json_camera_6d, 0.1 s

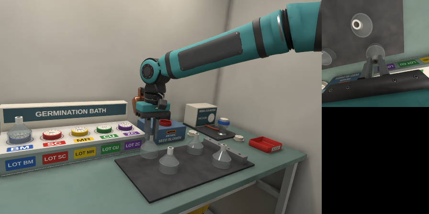R -35 101 716, -9 97 22, -83 5 -55, 18. Base. Camera 354, 9 -97 -22
{"arm": {"position": [-0.035, 0.101, 0.716], "rotation": [0.545, 0.234, -0.805, -0.834, 0.049, -0.550], "gripper": 0.018}, "base": [0.000, 0.000, 0.000]}

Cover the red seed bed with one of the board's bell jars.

{"arm": {"position": [-0.070, 0.050, 0.701], "rotation": [0.545, 0.234, -0.805, -0.833, 0.049, -0.550], "gripper": 0.013}, "base": [0.000, 0.000, 0.000]}
